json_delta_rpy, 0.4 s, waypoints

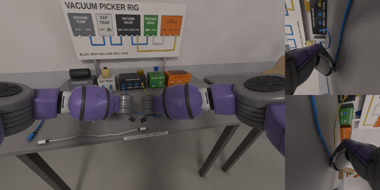R 633 -175 11, -2 -77 -64, 100 -7 5, 2, tips 14 35 123, 16 60 124, 7 44 68, -10 41 60. L 658 203 11, 8 76 -64, -100 7 -5, 2, tips 14 -35 123, 16 -59 125, 6 -44 68, -10 -40 60. Base. Head 0 31. Camera 215 0 379, 86 0 -51, 0 -100 0

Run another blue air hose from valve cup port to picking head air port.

{"right": {"position": {"x": -0.9, "y": 0.0, "z": 9.0}, "rotation": {"roll": 0.0, "pitch": 0.0, "yaw": 0.5}, "grip": 0.00, "thumb": {"thumb_x": 3.0, "thumb_y": 16.0, "thumb_z": -5.0}, "index": {"index_x": 3.0, "index_y": -16.0, "index_z": -6.0}, "middle": {"middle_x": 0.1, "middle_y": 0.0, "middle_z": -4.4}, "ring": {"ring_x": 0.0, "ring_y": 1.6, "ring_z": -4.1}}, "left": {"position": {"x": 0.1, "y": 1.0, "z": 9.0}, "rotation": {"roll": 0.0, "pitch": 0.5, "yaw": -1.0}, "grip": 0.00, "thumb": {"thumb_x": 3.0, "thumb_y": -16.0, "thumb_z": -5.0}, "index": {"index_x": 3.1, "index_y": 16.0, "index_z": -6.0}, "middle": {"middle_x": 0.0, "middle_y": 0.0, "middle_z": -3.0}, "ring": {"ring_x": 0.0, "ring_y": -1.0, "ring_z": -3.0}}, "base": {"forward": 0.1, "left": -0.2, "turn_left": 0.0}}
